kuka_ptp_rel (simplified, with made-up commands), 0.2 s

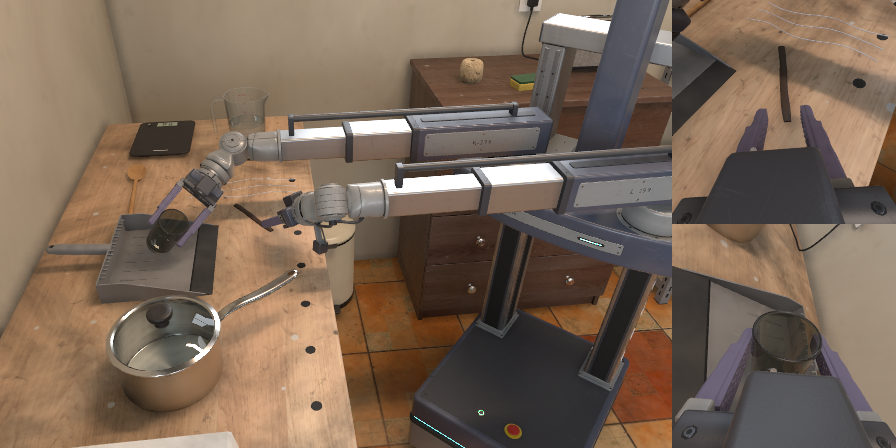R joints 44 128 128 60 -53 -120, 738 -611 87, 92 8 -39, 35 -63 70, 62. L joints -44 140 166 49 -63 -69, 528 -511 43, -14 -80 -58, -99 17 0, 35. Torso joints 573. Camera 1253 237 757, -64 -51 -58, -62 79 0

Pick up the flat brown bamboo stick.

R: PTP_REL {A1 -0.01, A2 0.1, A3 0.0, A4 -0.25, A5 -0.06, A6 0.15}
R: GRIP(52.6)
L: PTP_REL {A1 -1.41, A2 6.2, A3 6.1, A4 -3.82, A5 -0.34, A6 2.75}
SET_torso({t1 1.6})
